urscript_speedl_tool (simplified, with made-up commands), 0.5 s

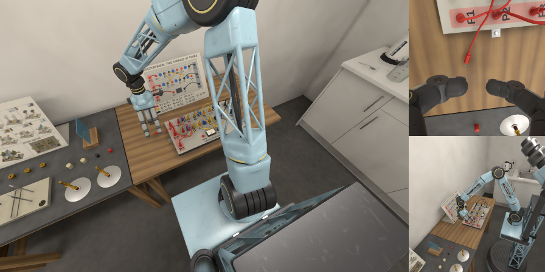R -284 628 538, 5 100 -6, 32 -7 -94, 23, tips 0 -24 158, 30 123 158, 0 22 160, -30 124 158. Base. Camera 790, 0 83 56, 100 0 0

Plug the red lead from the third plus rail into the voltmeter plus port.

speedl(in_tool([-0.006, -0.024, 0.146, 0.01, -0.16, 0.18]), a=5)
rq_move(217)
set_thumb([0.000, 0.000, 0.000])
set_index([0.000, 0.000, 0.000])
set_middle([0.000, 0.000, 0.000])
set_ring([0.000, 0.000, 0.000])
set_base([0.000, 0.000, 0.000])
